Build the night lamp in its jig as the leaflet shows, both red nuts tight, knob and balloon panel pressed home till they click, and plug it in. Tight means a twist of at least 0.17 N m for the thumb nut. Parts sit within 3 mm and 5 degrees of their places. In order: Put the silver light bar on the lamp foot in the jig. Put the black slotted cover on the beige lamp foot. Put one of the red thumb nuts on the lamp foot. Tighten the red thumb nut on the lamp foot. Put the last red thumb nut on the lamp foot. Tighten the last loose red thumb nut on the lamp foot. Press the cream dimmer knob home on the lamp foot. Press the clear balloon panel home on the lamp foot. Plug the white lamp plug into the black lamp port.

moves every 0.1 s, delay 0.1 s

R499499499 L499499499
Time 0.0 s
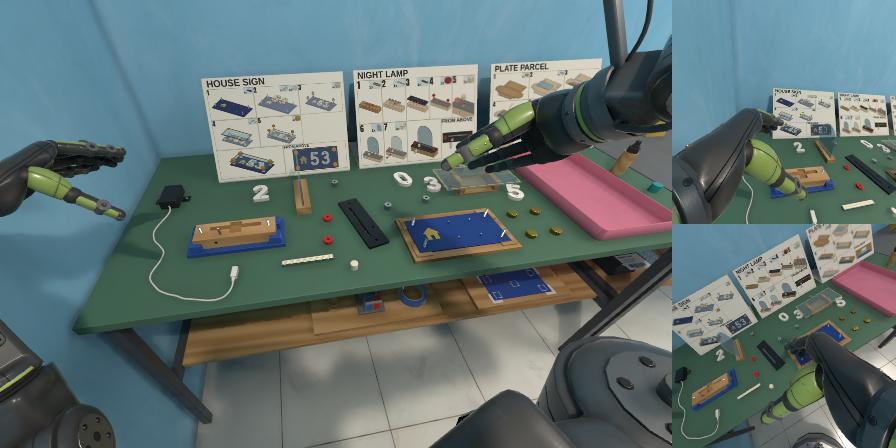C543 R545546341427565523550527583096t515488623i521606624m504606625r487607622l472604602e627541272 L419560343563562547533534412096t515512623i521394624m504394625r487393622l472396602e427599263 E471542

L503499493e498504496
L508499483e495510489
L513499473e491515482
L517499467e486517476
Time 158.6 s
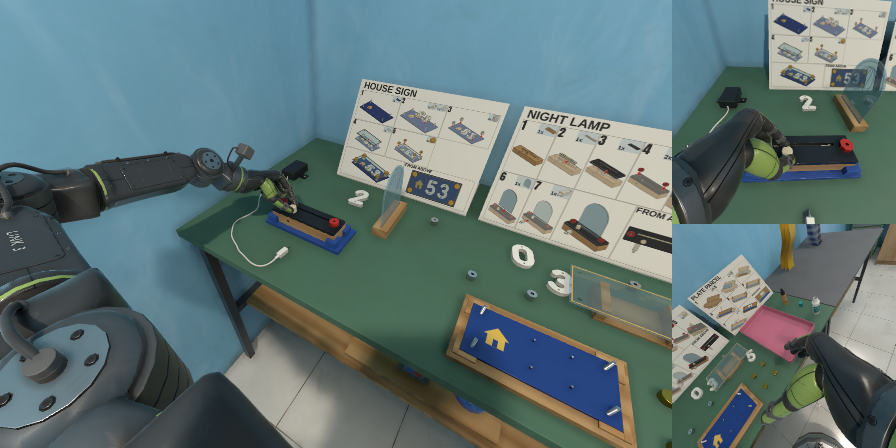C542 R624546232494565576595527484096t515488623i521606624m504606625r487607622l472604602e592542131 L474611395561578482472500404004t516467624i516441626m507455563r490457556l478459551e404554317 E539541

hold
hold
L501502500t503481493i504521491
L501504500t504471487i506530485
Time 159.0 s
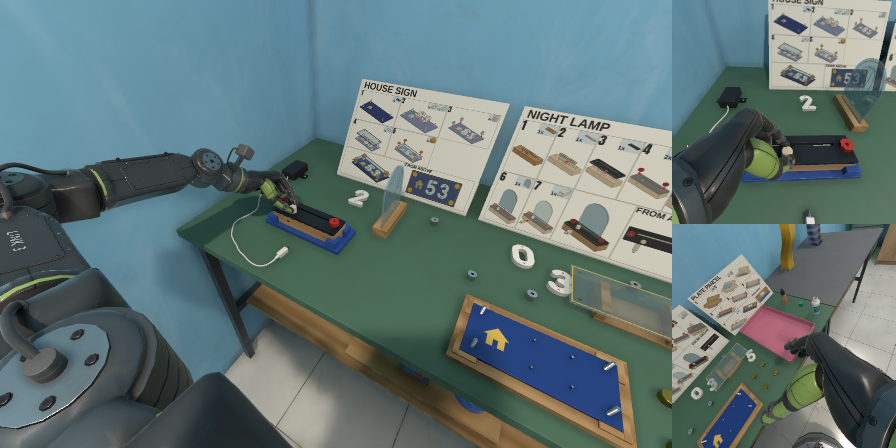C542 R624546232494565576595527484096t515488623i521606624m504606625r487607622l472604602e592542131 L474611395561578483473500404004t516467624i516441626m507455563r490457556l478459551e404554317 E539541

L501505500t504469486i506532483
L501506500
L500508500
L500509500
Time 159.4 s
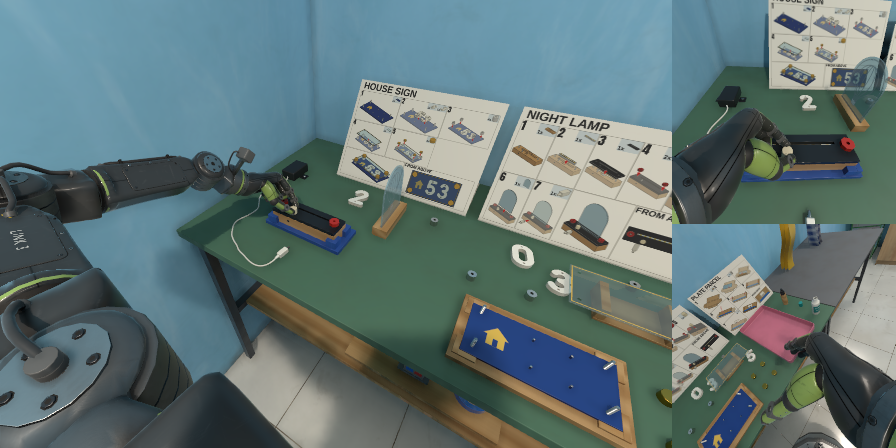C542 R624546232494565576595527485096t515488623i521606624m504606625r487607622l472604602e592542132 L475612396561577483473501404003t517466624i516441625m507455563r490457556l478459551e404554318 E539541

hold
L500508500
hold
hold
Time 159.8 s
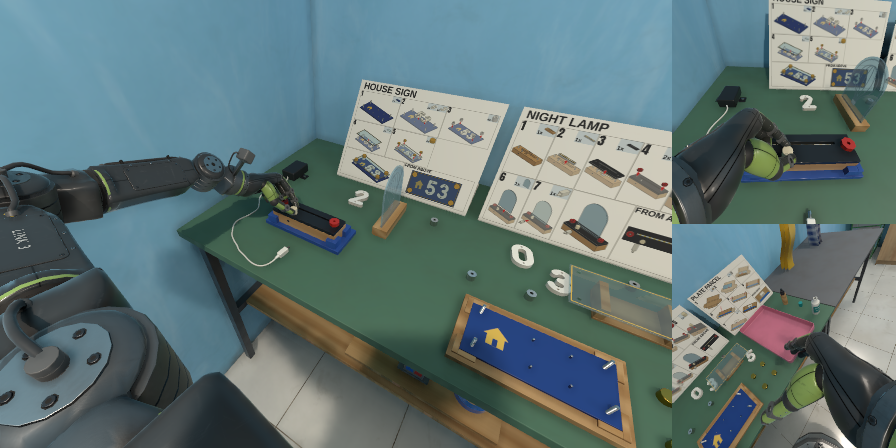C542 R624546233494565576595527485096t515488623i521606624m504606625r487607622l472604602e592542132 L475612396561577483473501404004t517467624i517442625m507455563r490457556l478459551e404554318 E539541

L500505499
L500501499
L500498500
L500495500
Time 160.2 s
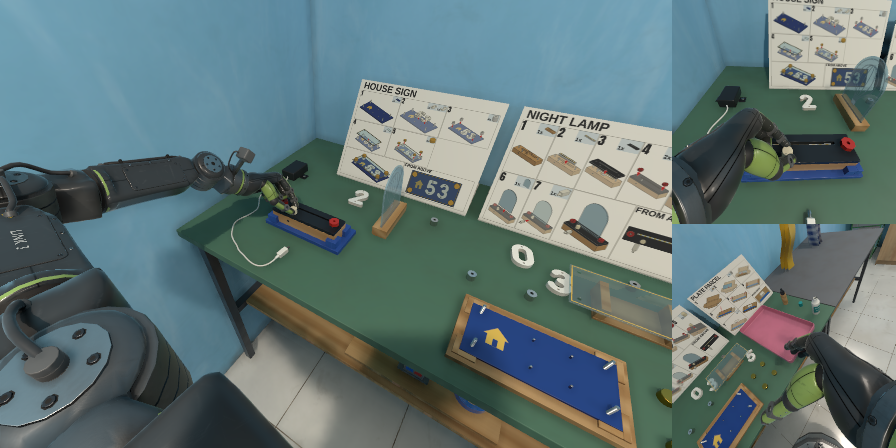C542 R624546232494565576595527484096t515488623i521606624m504606625r487607622l472604602e592542132 L474612396561578483473500404004t517467624i517442625m507455563r490457556l478459551e404554317 E539541

hold
L501496500
hold
hold
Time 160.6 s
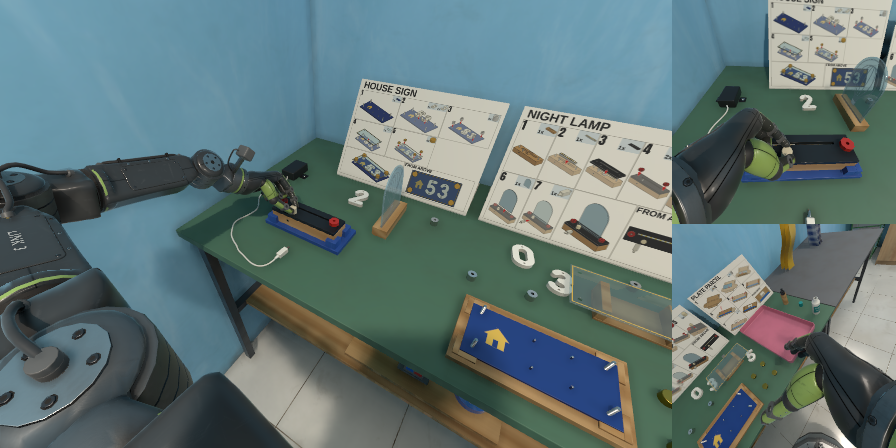C542 R624546232494565576595527484096t515488623i521606624m504606625r487607622l472604602e592542131 L474611395561578482473500404004t516467624i516442625m507455563r490457556l478459551e404554317 E539541

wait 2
L500500500
L500502500t503476490i504524489
L500502499t501491497i501508497
Lt500501500i500499500
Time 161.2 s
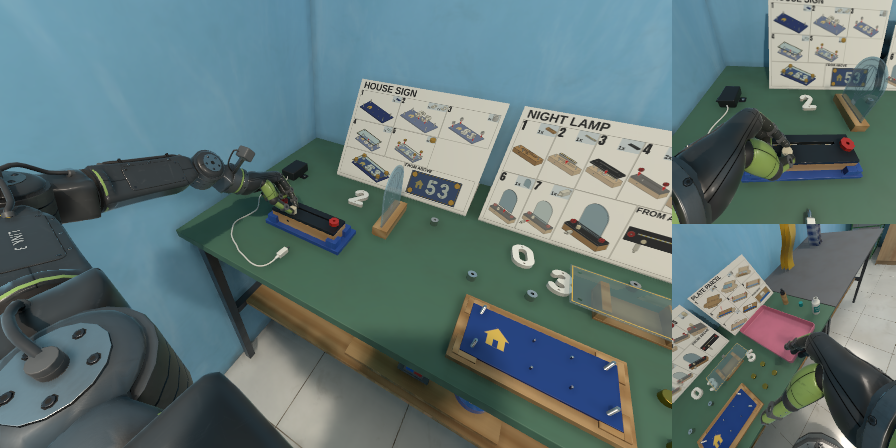C542 R624546232494565576595527484096t515488623i521606624m504606625r487607622l472604602e592542131 L474612395561578483473500404004t516467624i516442625m507455563r490457556l478459551e404554317 E539541

Lt500503500i500497500
Lt500505500i500496500
Lt500509500i500491500m500502503r500502504l500500503
Lt500507500i499491500m500501503r500501503l500501503
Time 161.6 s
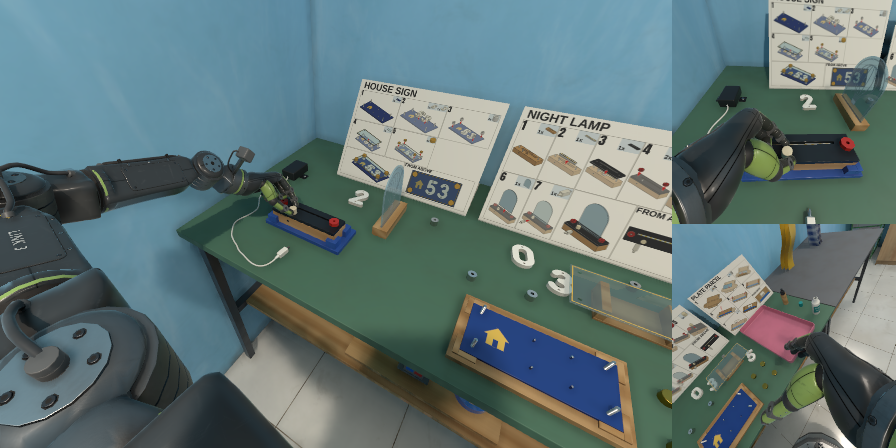C542 R624546232494565576595527484096t515488623i521606624m504606625r487607622l472604602e592542131 L474612395561578483473500404009t515470624i516438625m507455563r490457556l478459551e404554317 E539541

Lt500504500i499494500m500501508r500502507l501502506
Li499499500m500501507r500501504l500501504
Lm500500507l500500503
Lm500500502r500500502l500500502
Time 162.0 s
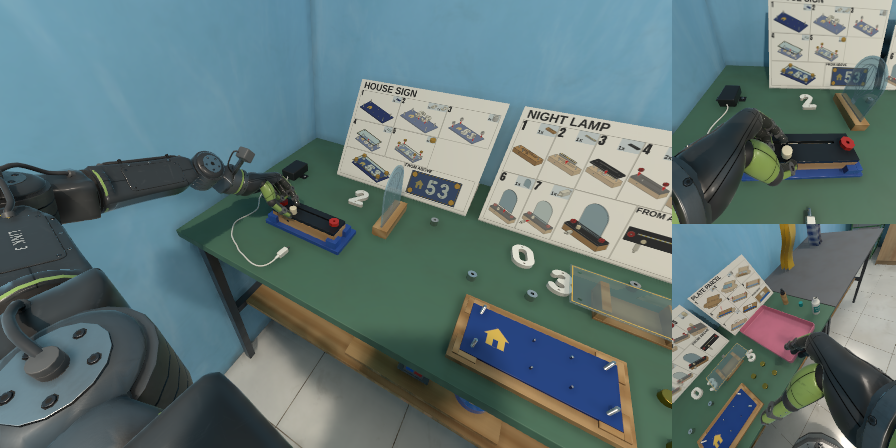C542 R624546232494565576595527484096t515488623i521606624m504606625r487607622l472604602e592542131 L474612395561578483472500404018t515476624i515430625m507457570r490459562l479460556e404554317 E539541

Lm500500502r500500502
Lm500500502r500500502
L500498501r500500502l500500501
L496490502
L491481504l501500501
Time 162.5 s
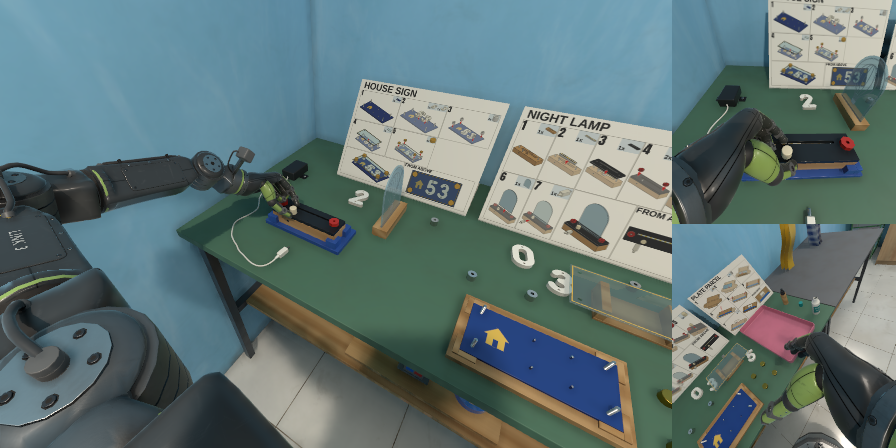C542 R624546232494565576595527484096t515488623i521606624m504606625r487607622l472604602e592542131 L474612395561578482472500404018t515476624i515430625m507457574r490459565l478460558e404554317 E539541

L488476504r500501501
L489477504
L493486503
L499495501
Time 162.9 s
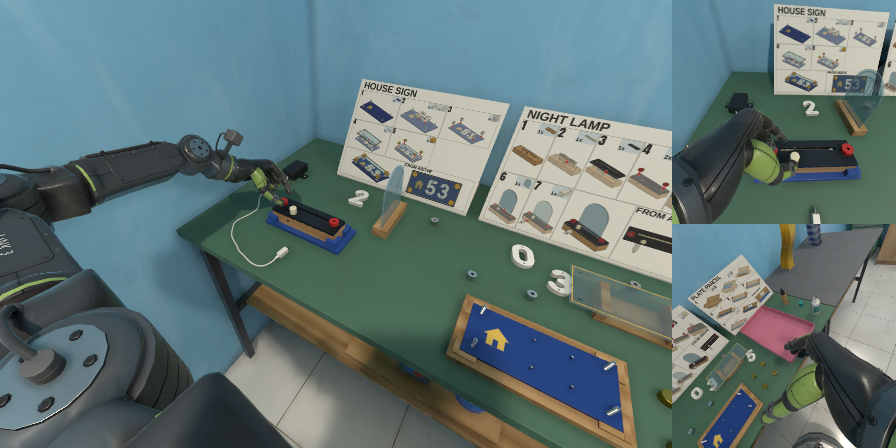C542 R624546232494565576595527484096t515488623i521606624m504606625r487607622l472604602e592542131 L469603397561578483473500404018t515476624i515430625m507457574r490460566l479460559e402553315 E539541

hold
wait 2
Lt500503501i500495501m499500504
Lt499514502i501484502m498495522
Lt500526502i504473501m497472544
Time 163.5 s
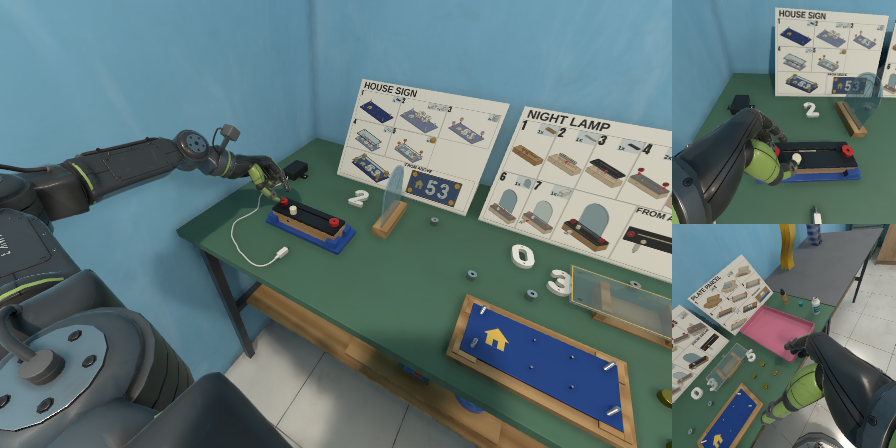C542 R624546232494565576595527484096t515488623i521606624m504606625r487607622l472604602e592542131 L469602397561578483473500404019t515477624i515430626m507457575r490460566l479460559e402553315 E539541

Lt500528500i505474499m500448546
Lt500523497i503482498m501447529
Li505489497m501462508
Lt500507498m501481500
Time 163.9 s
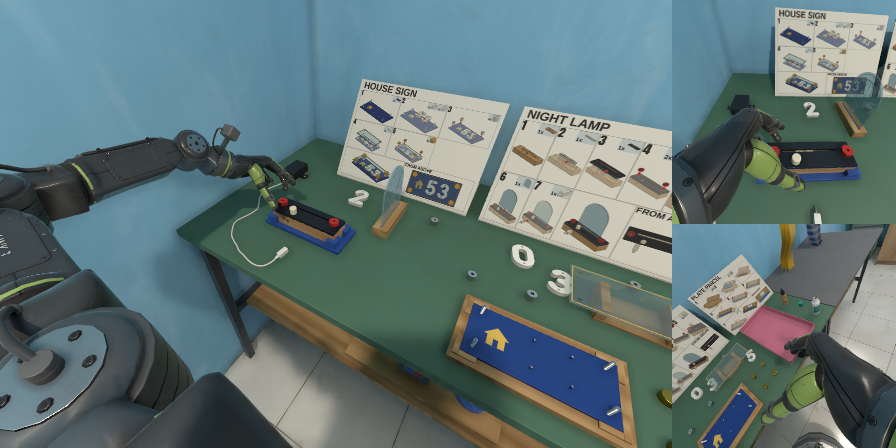C542 R624546232494565576595527484096t515488623i521606624m504606625r487607622l472604602e592542131 L469602397561578483473500404084t515505625i520400626m505413626r490460566l479460559e402553315 E539541

hold
hold
L509496499500496500500t500495501i501504500m500506499
L517492497500490500500t500489501i501511500m500512499
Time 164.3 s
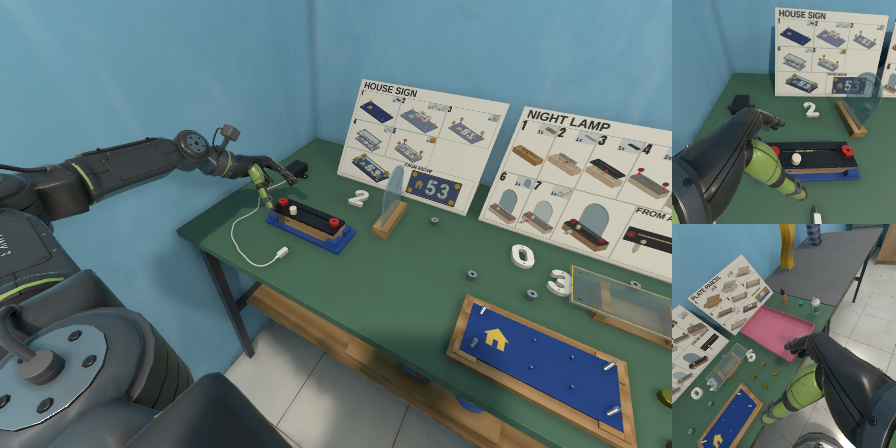C542 R624546232494565576595527484096t515488623i521606624m504606625r487607622l472604602e592542131 L469602397561578483473500404096t515512623i523397625m506394626r490460566l479460559e402553315 E539541

L523489496500486501500t500486501m500511500
L527488495500484501500t500487500m500513500
L529487495500484500500t500488500i500507499m500513500
L529487496500484500500t500487500i500512500m500512500
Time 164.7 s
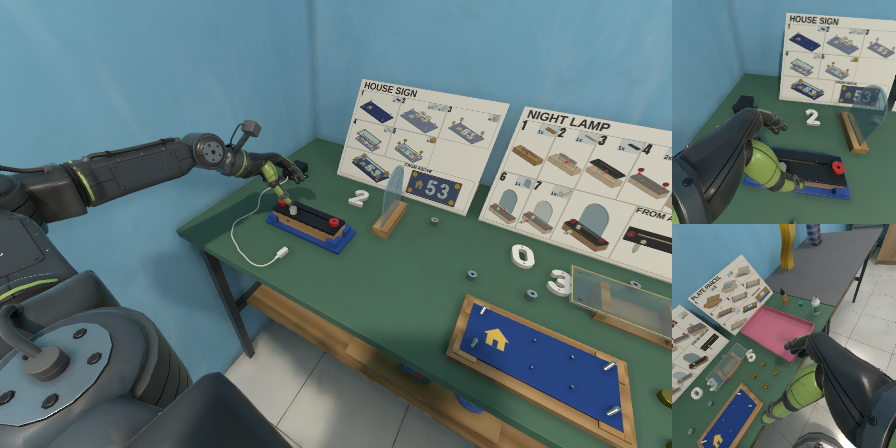C542 R624546232494565576595527484096t515488623i521606624m504606625r487607622l472604602e592542131 L478598396562578494491500400076t515498624i524408625m506407625r490460566l479460559e401553314 E539541

L529487496500483500500t500486500i500512500m500512500
L529487496500482500500t500488500i500512500m500512500
L529487496500481500500t500490500i500512500m500512500
L530487496500482500500t500491500i500512500m500511500
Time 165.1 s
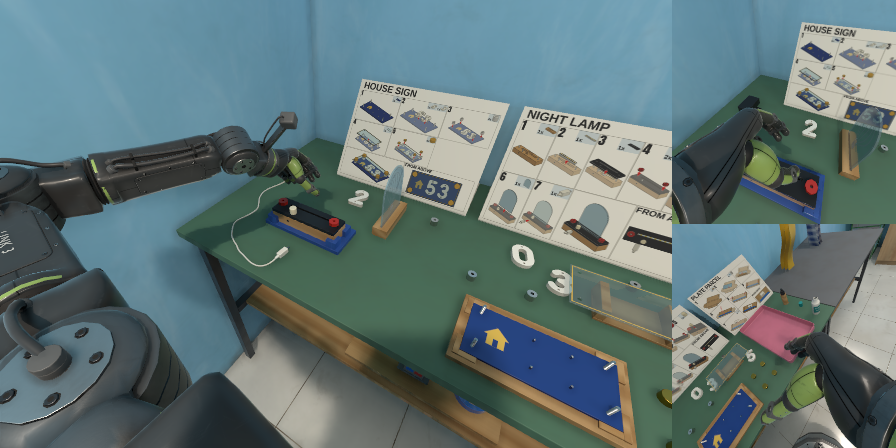C542 R624546232494565576595527484096t515488623i521606624m504606625r487607622l472604602e592542131 L491592394561578510517500401046t515483624i524421625m506423625r490460566l479460559e405553318 E539541

L530487496500482500500t500493500i500505500m500505500
L530487496500482500500t500497500i500505500m500504500
L530487495500482500500t500501500i500501500m501500500
L530487495500482500500t501493498i499506499m500505499r500500499l500500499e542493526
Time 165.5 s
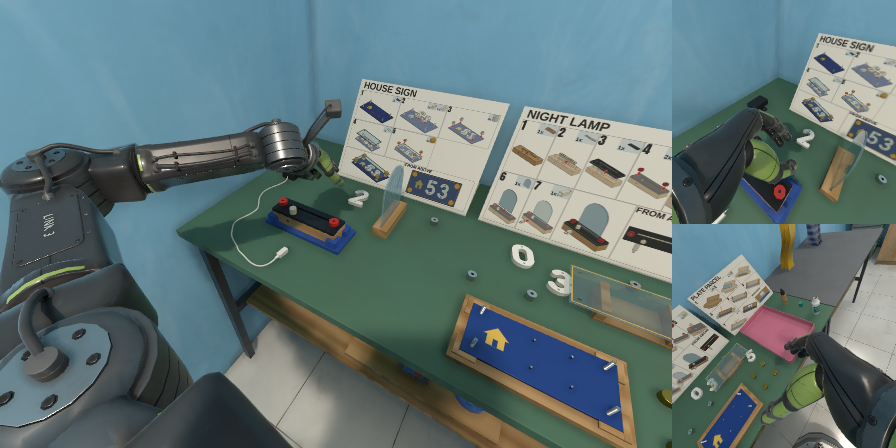C542 R624546232494565576595527484096t515488623i521606624m504606625r487607622l472604602e591542131 L503586393556578527543500410028t515474624i524431626m506432625r490460566l479460559e416552329 E539541

L530487496499483500500t500497500i500502500m500501500r500499500l500501500e545490524
L529488496499483501500t501490498i499505499m500504499r500499498l500500499
L529489495499482501500t500502501i500498501m500498501r500500501l500500501
L530488495500482500500i500498500l500500501
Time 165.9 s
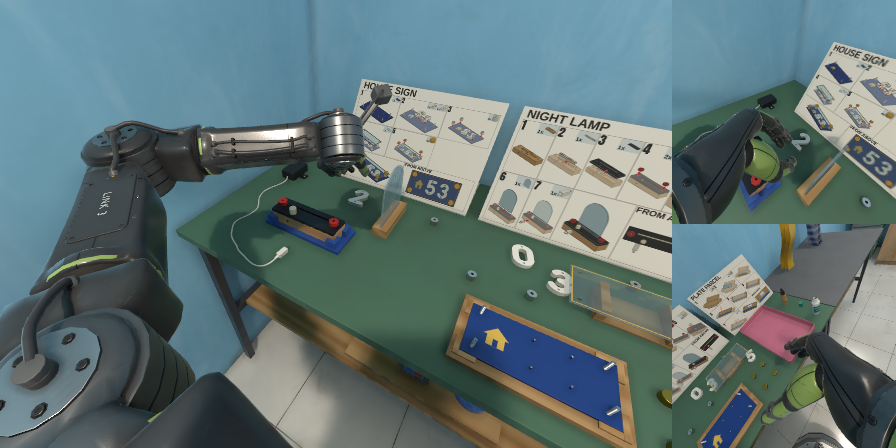C542 R624546232494565576595527484096t515488623i521606624m504606625r487607622l472604602e591542131 L516580392547578541566500424020t515470624i524436625m506435625r490460566l479461559e435549340 E539541

L530489496500483501500t499505501r500500501
L530492498500484501500
L525502503500488500500
L517513509500494500500
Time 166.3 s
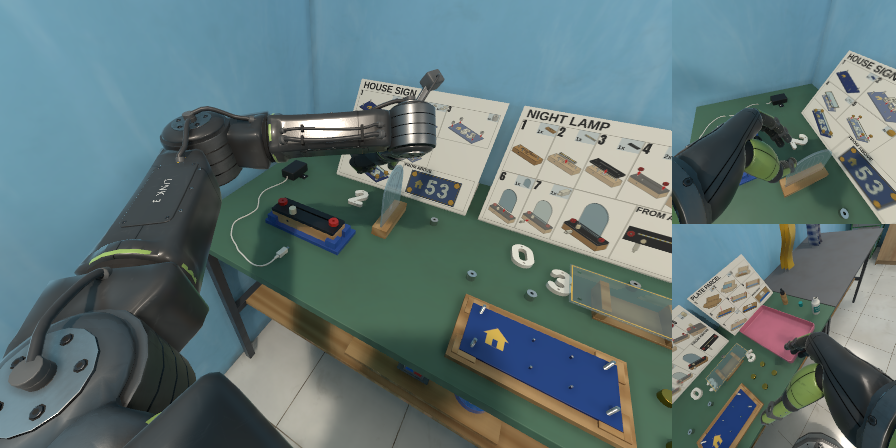C542 R624546232494565576595527484096t515488623i521606624m504606625r487607622l472604602e591542131 L529575391534578552583501444024t515473624i524434625m506433626r490460566l479461560e459547345 E539541

L508512509500498500500
hold
hold
L498499500500500500500
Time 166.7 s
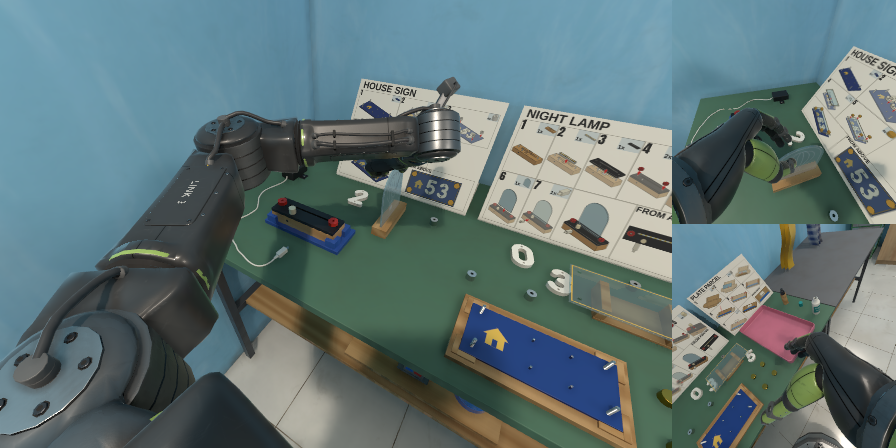C542 R624546232494565576595527484096t515488623i521606624m504606625r487607622l472604602e591542131 L533580394531578554586501449024t515473624i524434625m506433626r490460566l479461560e466549346 E539541

hold
L502507505
L506516511e508505500
L507520514e510506500
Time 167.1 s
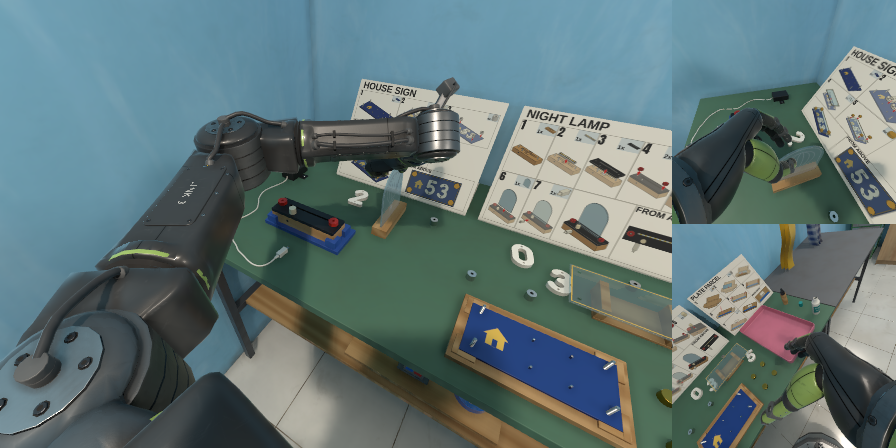C542 R624546232494565576595527484096t515488623i521606624m504606625r487607622l472604602e591542131 L534581395531578554586501449024t515473624i524434625m506433626r490460566l479461560e467549346 E539541

L507519514e509508500
L505516511e508508500
L505513508t500496500i500503500m500504500e507504500
L502507505t500495500i500504500m500506500e504501500
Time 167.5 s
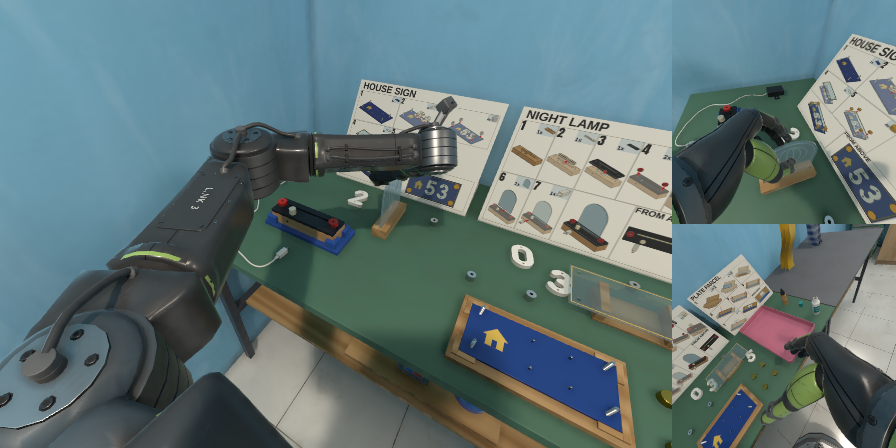C542 R624547232494565576595527484096t515488623i521606624m504606625r487607622l472604602e591542131 L537589400531578554586501449024t515473624i524434625m506433626r490460566l479461560e470553345 E539541

L500501502t500495500i500504500e501500500
Lt500496500i500505500m500506500e500500500
L499499500500499499500t500496500i500504500m500506500
Lt500496500i500505500m500506500
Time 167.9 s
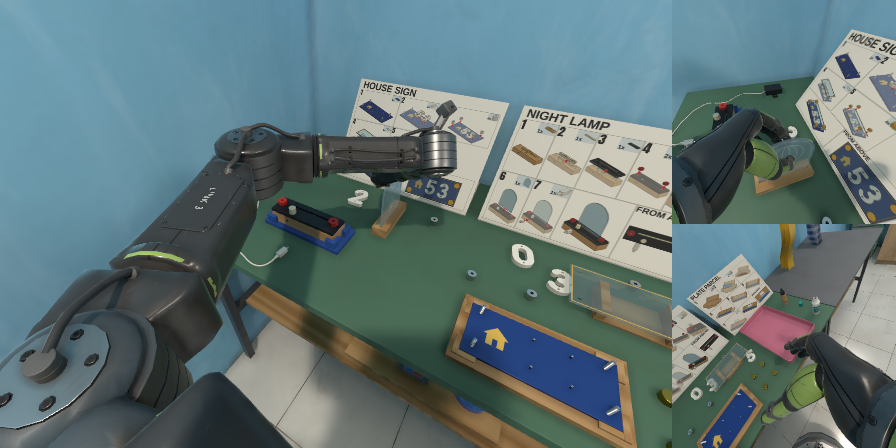C542 R624546232494565576595527484096t515488623i521606624m504606625r487607622l472604602e591542131 L538591402531578554586501449014t515468624i524438625m506440626r490460566l479461560e472552345 E539541

L499500500500501500500t500496500i500505500m500506499
Lt500496500i500505500m500506499
L499499500500500500500t500496500i500505500
Lt500501500i500505500m500500499
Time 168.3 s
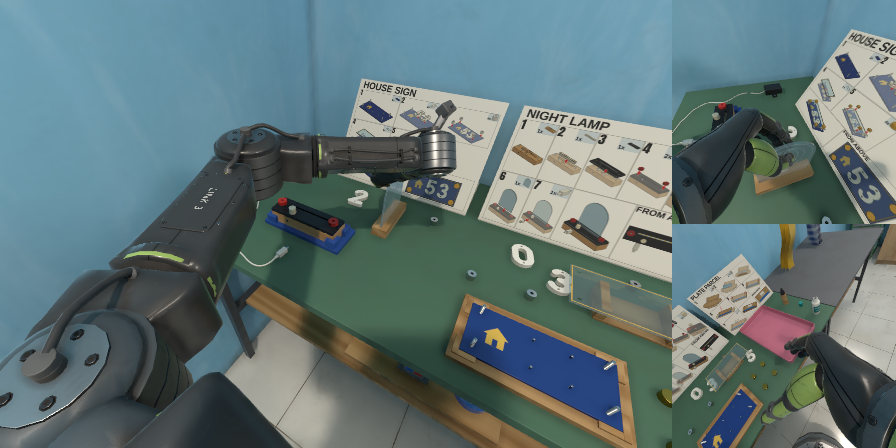C542 R624546232494565576595527484096t515488623i521606624m504606625r487607622l472604602e591542131 L538591402531578554586501449003t515464625i524444625m506446625r490460566l479461560e471553345 E539541

Lt500494498i499502499m500503498
Lt501486495i499505498m499507497r500500497l500500498
Lt502478491i498507496m499510495l501500497
Lt503479491i498508496
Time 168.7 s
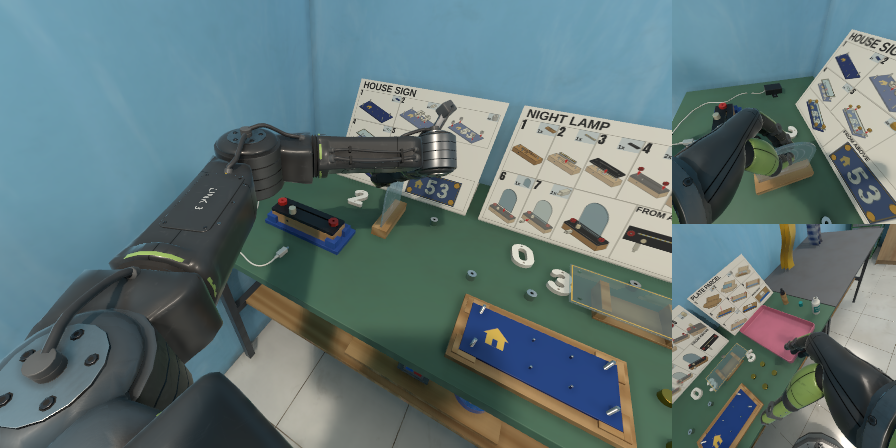C542 R624546232494565576595527484096t515488623i521606624m504606625r487607622l472604602e591542131 L538591402531578554586501449000t515463624i523447625m506447625r490460566l479461559e471553345 E539541

Lt503479492i498509496m499511495r500500497l501499497
Lr500500497
L498499500l500500498
L497499499m501511494r500500497l500500498
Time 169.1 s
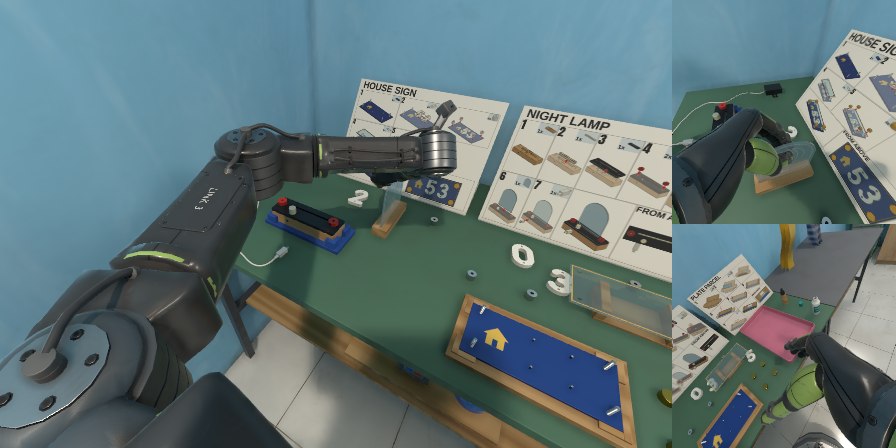C542 R624546232494565576595527484096t515488623i521606624m504606625r487607622l472604602e591542131 L538591402531578554586501449000t515461624i523447625m505448625r490460562l479460556e471553345 E539541

hold
Lt502480492r500499497l500499498
hold
L499495501
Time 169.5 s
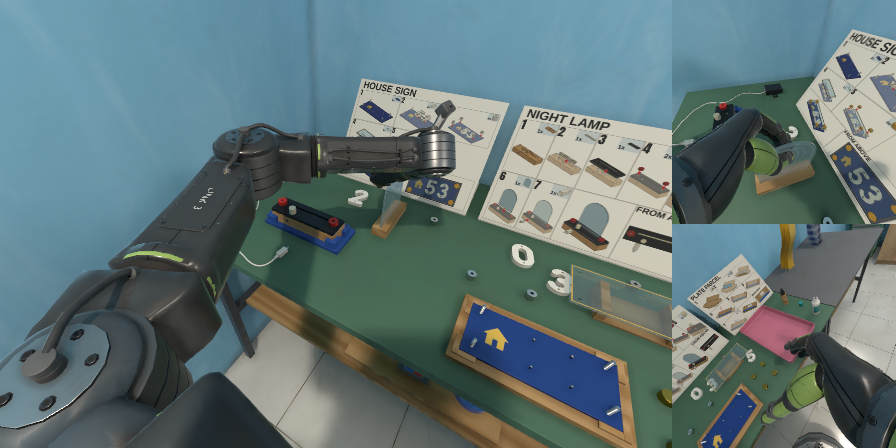C542 R624546232494565576595527484096t515488623i521606624m504606625r487607622l472604602e591542131 L537591402531578554586501449000t516461624i524448625m508448625r491460559l479460553e471553345 E539541

L499486500i498508497r499499498l500499498
L498479500500501500500
L496478499500503500500
L491478500500507500500
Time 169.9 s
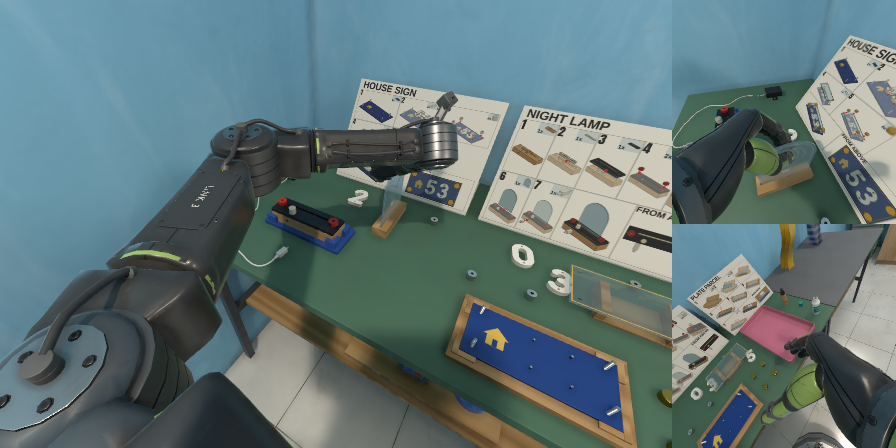C542 R624546232494565576595527484096t515488623i521606624m504606625r487607622l472604602e591542131 L537587402531578554586501449000t516461624i524448625m508448625r490458557l478459552e470551345 E539541

L485481500500513499500r500499499
L481483500500516499500
L480484499500517500500
L481485499500518500500
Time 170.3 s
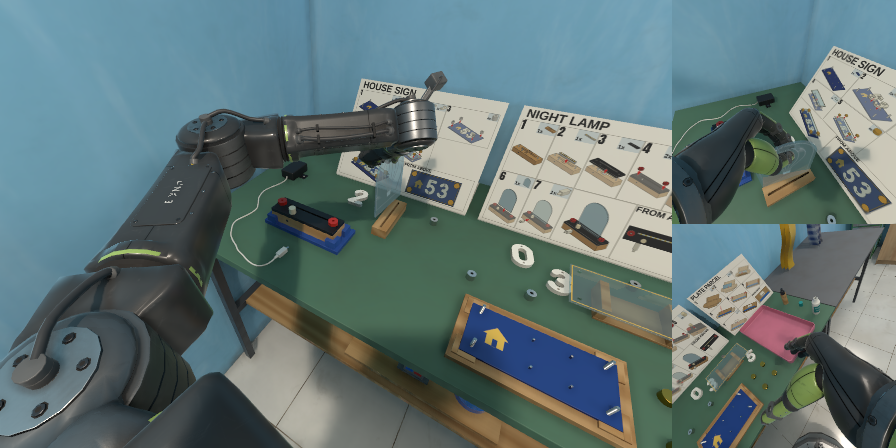C542 R624546232494565576595527485096t515488623i521606624m504606625r487607622l472604602e591542131 L532578401540578547576500435000t516461624i524447625m508448625r490458556l478459551e458548345 E539541

L481486499500518500500e459495492
L480487499500518500500
L479489500500518499500
L479491500500518499500
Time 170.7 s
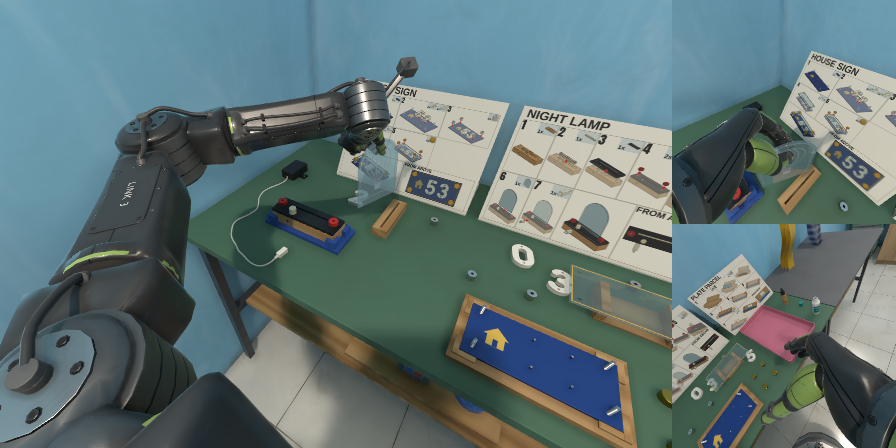C542 R624546232494565576595527485096t515488623i521606624m504606625r487607622l472604602e591542131 L524573400551579535555501417000t516461624i524447625m508448625r490457556l478459551e441547342 E539541

L479492499500517500500
L478494499500517500500t502479492i498508497m497511494r500499500
L477496500500518500500
L477498500500518500500
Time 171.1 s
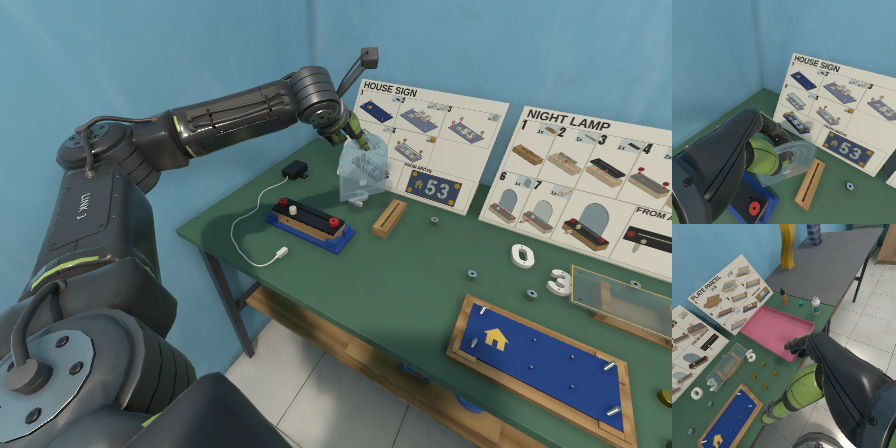C542 R624546232494565576595527485096t515488623i521606624m504606625r487607622l472604602e591542131 L515570399559579519531500405000t516461624i524447625m508448625r490457556l478459551e426548336 E539541

L477499500500518500500
L477499499500518500500
L478499499500517500500
L478499500500517500500
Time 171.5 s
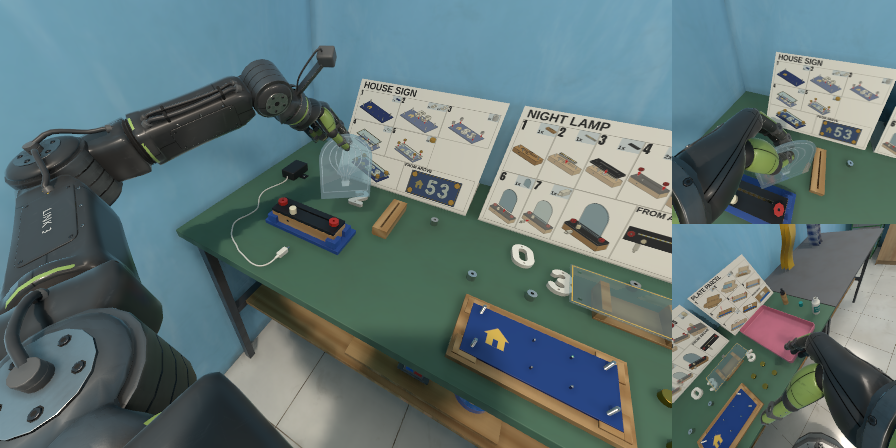C542 R624546232494565576595527485096t515488623i521606624m504606625r487607622l472604602e592542131 L505570398562579502504500400000t516461624i524447625m508448625r490457556l478459551e416550329 E539541

L478500500500518500500
L478500500500518500500
L479499499501518500500
L478500499501518500500
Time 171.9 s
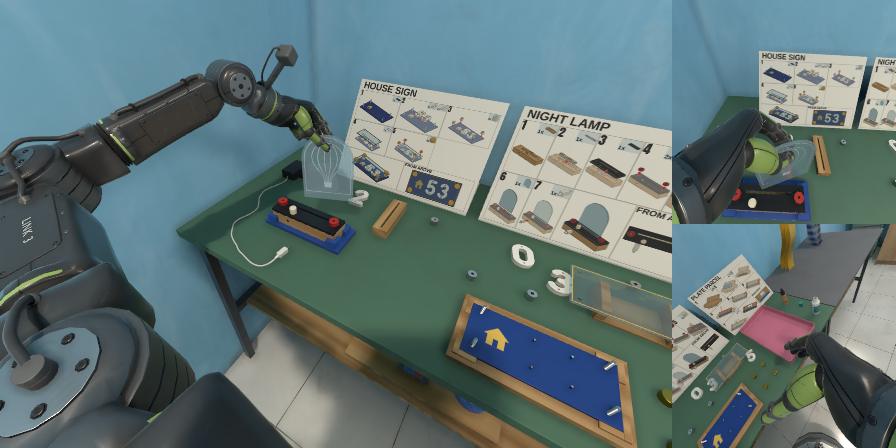C542 R624546232494565576595527484096t515488623i521606624m504606625r487607622l472604602e592542131 L495570397560579486478500403000t516461624i524447625m508448625r490457556l478459551e411551325 E539541

L479501499500518500500
L482505499500516500500
L489514499500510500500
L495518500500505501500
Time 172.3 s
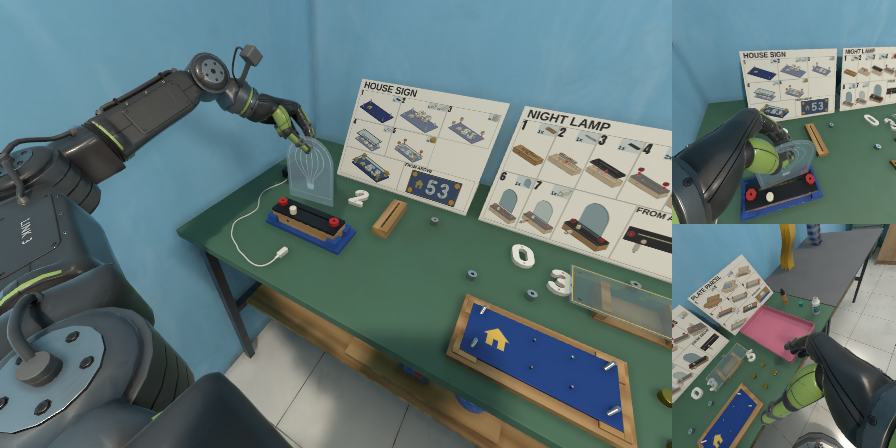C542 R624546232494565576595527484096t515488623i521606624m504606625r487607622l472604602e592542131 L486571396555579471453500412000t516461624i524447625m508448625r490457556l478459551e411551325 E539541

L498511500
hold
L501499500500500500500
hold
